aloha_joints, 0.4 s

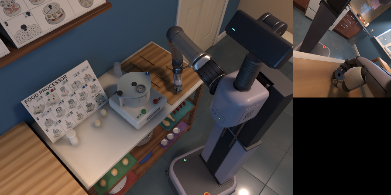R joints 144 77 -73 93 -139 55 -16, 34 -422 29, 0 0 -100, 41 91 0, 22, tips 12 21 104, 20 56 105, 5 56 105, -8 34 51. Torso joints 839. Base. Camera 663 388 1257, -27 -54 -80, -90 44 0
[2.514, 1.345, -1.281, 1.625, -2.423, 0.952, -0.286, 0.28, 0.012, 0.021, 0.104, 0.020, 0.056, 0.105, 0.005, 0.056, 0.105, -0.008, 0.034, 0.051, 0.839, 0.000, 0.000, 0.000]

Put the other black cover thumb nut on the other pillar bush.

[2.529, 1.041, -1.297, 1.761, -2.485, 1.063, -0.232, 0.10, 0.014, 0.040, 0.098, 0.019, 0.046, 0.102, 0.005, 0.047, 0.102, -0.008, 0.035, 0.048, 0.838, 0.000, 0.000, 0.000]
